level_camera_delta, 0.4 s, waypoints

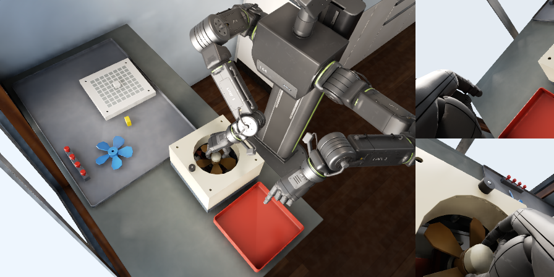R 79 1020 560, 0 100 0, -99 0 -10, 22, tips 13 15 104, 13 64 106, 6 37 62, -8 34 55, -18 33 50. L 240 849 355, 0 100 0, 88 0 47, 61, tips 13 11 103, 13 -89 104, 5 -36 63, -8 -33 56, -18 -33 50. Base. Camera 1138, 4 85 52, 100 -5 0

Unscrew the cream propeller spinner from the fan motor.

R500500500500500500480t501514498i502483497m500500497r500500497l501500498 L500500500500500500501t500500500i500500500m500500500r500500500l500500501 B500500500
